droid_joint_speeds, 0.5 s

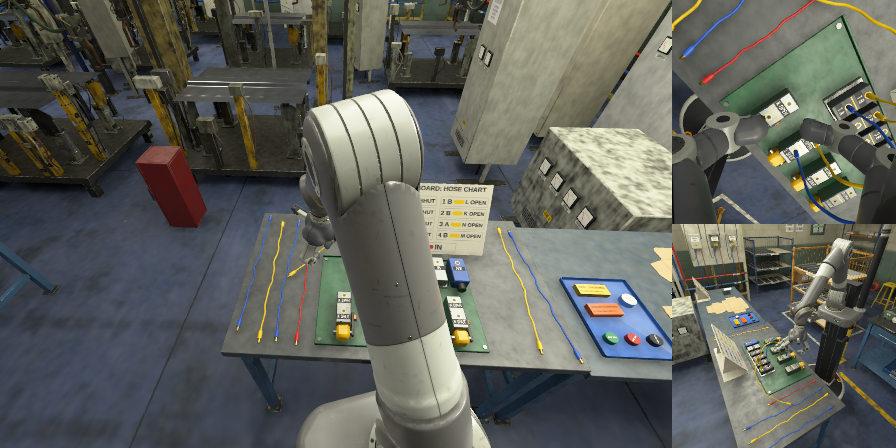R joints -19 27 -15 113 1 39 39, 589 51 294, 13 0 -99, 62 -78 9, 27, tips 0 -26 158, 30 123 159, 0 24 160, -30 122 159. Torso joints 983. Base. Head -13 45. Camera 19 139 995, 69 -16 -71, -22 -97 0

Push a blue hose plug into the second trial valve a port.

[-0.47, 0.21, -0.16, 0.24, 0.37, -0.54, 0.96, 0.82, 0.000, 0.000, 0.000, 0.000, 0.000, 0.000, 0.000, 0.000, 0.000, 0.000, 0.000, 0.000, 0.000, 0.000, 0.000, 0.000, 0.00, 0.00]
